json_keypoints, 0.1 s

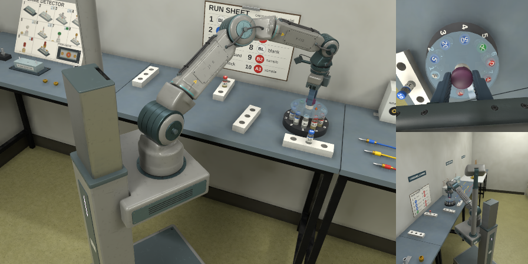R 692 -71 969, 0 0 -100, 91 41 0, 35. Base. Camera -389 -806 1651, 48 66 -57, 82 -56 5
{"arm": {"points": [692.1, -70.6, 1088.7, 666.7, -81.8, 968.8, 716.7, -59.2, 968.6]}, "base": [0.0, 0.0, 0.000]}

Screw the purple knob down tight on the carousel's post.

{"arm": {"points": [692.7, -70.0, 1088.7, 669.8, -68.5, 968.7, 714.7, -70.9, 968.6]}, "base": [0.1, 0.0, 0.000]}
